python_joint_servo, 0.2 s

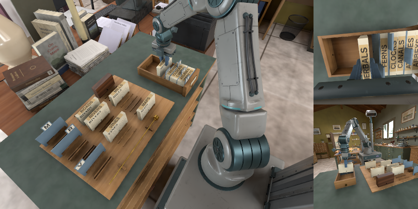R joints 53 40 21 93 -24 49 -109, 493 -359 108, 0 -9 -100, -100 4 0, 20. Torso joints 566. Base. Camera 156 260 697, 32 -50 -81, -86 -52 -2
arm.servo_j([0.923, 0.692, 0.371, 1.629, -0.412, 0.847, -1.898])
arm.gripper.move(0.020)
torso.move(0.566)
base.move(0.000, 0.000, 0.000)

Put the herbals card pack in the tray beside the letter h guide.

arm.servo_j([0.951, 0.746, 0.387, 1.605, -0.387, 0.845, -1.935])
arm.gripper.move(0.000)
